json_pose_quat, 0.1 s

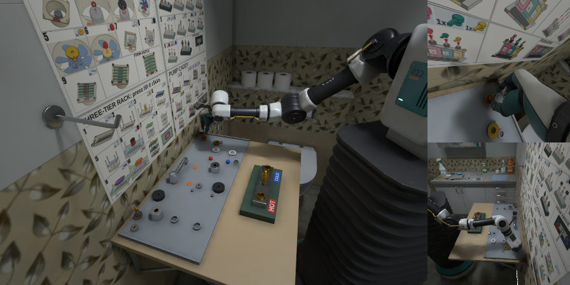R 528 -583 76, 14 3 -99, 26 -97 0, 12, tips 15 28 124, 15 66 126, 6 43 73, -10 40 66, -21 38 59. Base. Camera 622 399 638, -12 -83 -55, -99 16 -3
{"arm": {"position": [0.528, -0.583, 0.076], "rotation": [0.008, -0.989, -0.132, -0.071], "gripper": 0.012, "thumb": [0.015, 0.028, 0.124], "index": [0.015, 0.066, 0.126], "middle": [0.006, 0.043, 0.073], "ring": [-0.010, 0.040, 0.066], "little": [-0.021, 0.038, 0.059]}, "base": [0.000, 0.000, 0.000]}

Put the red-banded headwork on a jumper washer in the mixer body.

{"arm": {"position": [0.521, -0.580, 0.076], "rotation": [0.008, -0.989, -0.132, -0.070], "thumb": [0.015, 0.027, 0.124], "middle": [0.006, 0.043, 0.074], "little": [-0.021, 0.039, 0.060]}}
